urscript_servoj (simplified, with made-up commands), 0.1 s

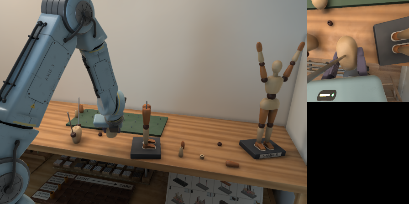R joints 20 31 5 127 117 19 27, 553 -85 89, 56 13 -82, 22 -97 0, 41. Torso joints 468. Camera -297 -430 541, 91 22 -34, 24 -97 2
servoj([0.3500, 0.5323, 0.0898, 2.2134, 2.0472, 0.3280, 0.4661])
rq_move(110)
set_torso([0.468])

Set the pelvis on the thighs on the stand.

servoj([0.5339, 0.4434, 0.2563, 2.2406, 1.8122, 0.2435, 0.6977])
rq_move(130)
